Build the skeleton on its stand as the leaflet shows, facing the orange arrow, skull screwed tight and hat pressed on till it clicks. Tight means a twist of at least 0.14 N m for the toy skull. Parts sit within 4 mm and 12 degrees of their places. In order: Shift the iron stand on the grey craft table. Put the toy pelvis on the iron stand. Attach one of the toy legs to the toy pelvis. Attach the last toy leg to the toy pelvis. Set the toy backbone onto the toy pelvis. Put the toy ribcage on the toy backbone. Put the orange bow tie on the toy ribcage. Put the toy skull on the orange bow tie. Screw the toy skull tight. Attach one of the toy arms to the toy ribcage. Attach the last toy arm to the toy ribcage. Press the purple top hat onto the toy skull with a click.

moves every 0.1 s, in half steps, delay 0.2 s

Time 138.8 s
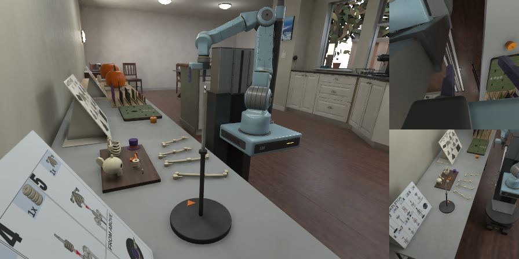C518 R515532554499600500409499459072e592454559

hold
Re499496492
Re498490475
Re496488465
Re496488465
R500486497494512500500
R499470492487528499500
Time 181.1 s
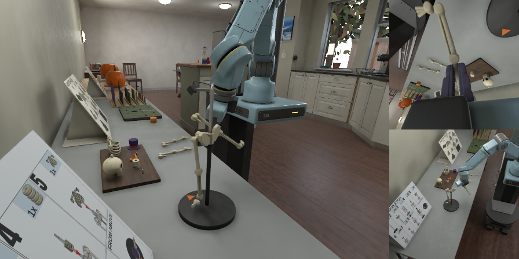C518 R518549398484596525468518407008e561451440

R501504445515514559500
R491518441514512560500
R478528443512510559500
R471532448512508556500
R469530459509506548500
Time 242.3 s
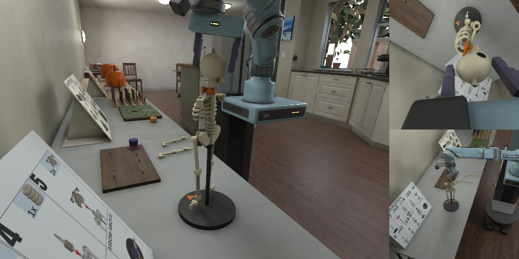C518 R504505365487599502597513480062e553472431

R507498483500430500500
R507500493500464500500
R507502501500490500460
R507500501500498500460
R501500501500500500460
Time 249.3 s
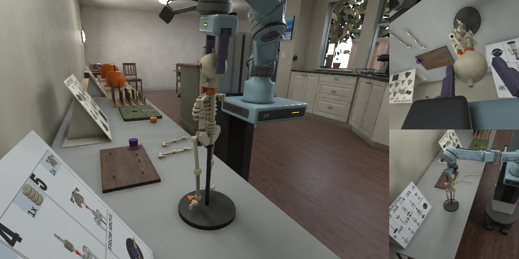C518 R510506370496599512523513403063e556474429

R486498498500446500500
R478500491500418500500
R476500484500400500500
R480500477500390500500
R484500473500388500500
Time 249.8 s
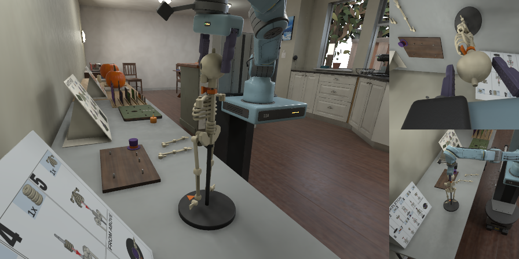C518 R506505370491599510564513424063e557472430

R491500471500388500500
R497500470500390500500
R503500473500400500500
R507500477500414500500
R506500487500444500500
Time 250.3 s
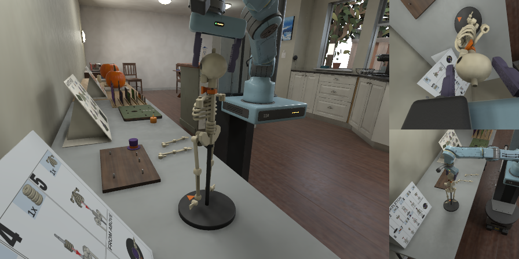C518 R503505362487599497598513517063e552472432

R508500499500478500460
R509500502500496500460
R504500501500502500460
R500502500500502500460
R500500500500500500490
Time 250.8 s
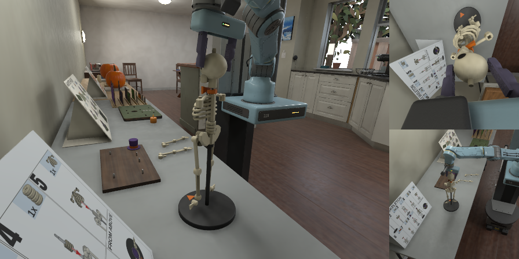C518 R505505360488599493586513549053e553470432

R500500500500500500490
R500500500500502500490
R498500506500524500500
R495500512500556500500
R494500519500584500500
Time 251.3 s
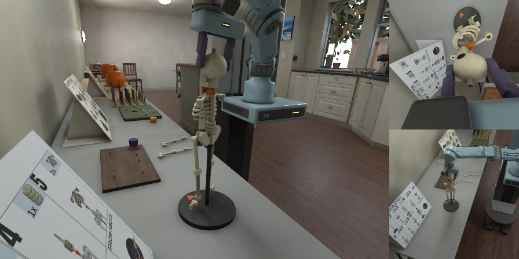C518 R505505360488599493587513547051e553470432

R499500523500602500500
R503500524500608500500
R507502525500612500500e507514493
R513502522500612500500e507514493
R517502520500612500500e507510493
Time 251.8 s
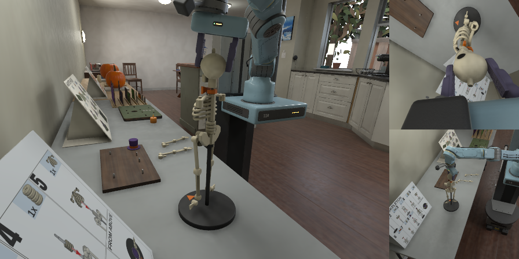C518 R505505366488599504592513464051e555471431

R519502514500602500500
R518502510500586500500
R512502505500556500500
R506502502500522500500
hold
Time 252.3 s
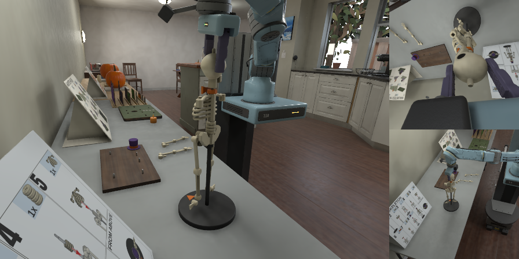C518 R510506370496599512524513404051e556474429

hold
R500502500500498500511
hold
hold
hold
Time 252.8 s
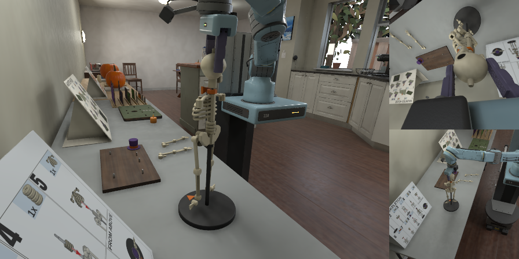C518 R510506370496599512521513403056e556474429

hold
R500498503
R498498509
R492498506500478500500
R484500500500446500500
R478500491500418500500
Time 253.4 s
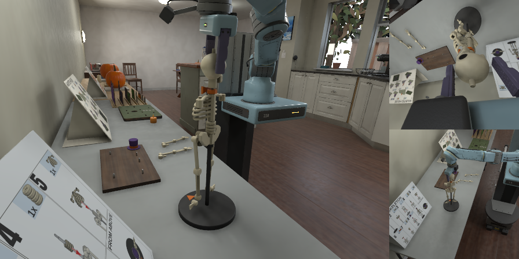C518 R510506371496599512522513403063e558473429

R478500483500398500500
R479500476500390500500
R484500473500388500500
R490498472500388500500
R497498470500388500500
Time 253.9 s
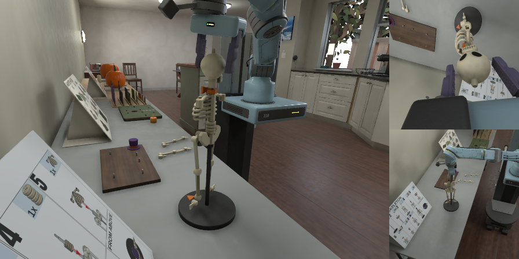C518 R505506368489599506584513447063e555472431

R500500473500400500500
R506502476500414500500
R509502487500444500500
R510502498500478500460
R507500501500496500460
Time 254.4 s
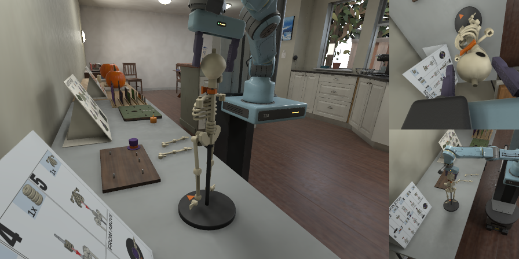C518 R504505360488599494591513539063e551472432

R501498501500500500460
R501500501500500500460
R501500501500502500490
R499500501501502499490
R499500501500502500490
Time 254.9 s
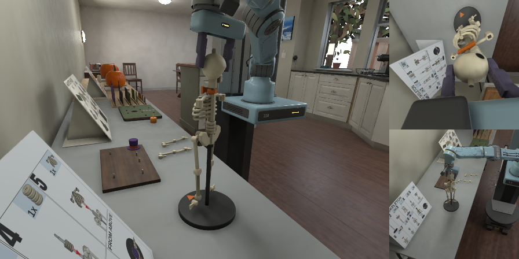C518 R505506360488599493587514548051e554470432

R498500506500524500500
R497500513500556500500
R496500520500582500500
R497500524501600499500
R503500527500608500500
